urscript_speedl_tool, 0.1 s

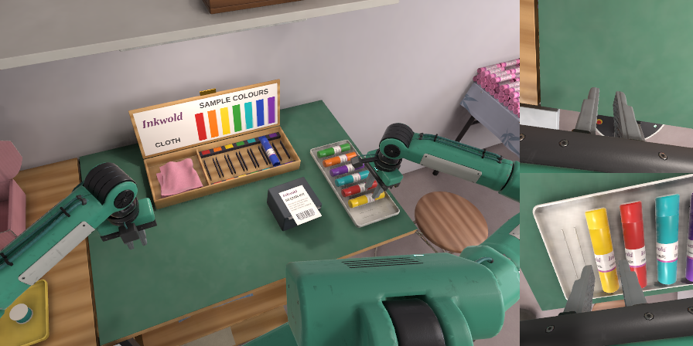R 372 853 630, -1 100 0, -36 0 93, 30. L -250 750 390, 0 100 -1, 93 0 37, 18. Camera 913, 3 78 62, 100 -4 0

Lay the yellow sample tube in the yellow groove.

speedl(in_tool([0.037, -0.003, 0.091, 0.07, -0.06, 0.09]), a=5) # right
rq_move(179) # right
speedl(in_tool([0.000, 0.000, 0.000, 0.00, 0.00, 0.00]), a=5) # left
rq_move(213) # left
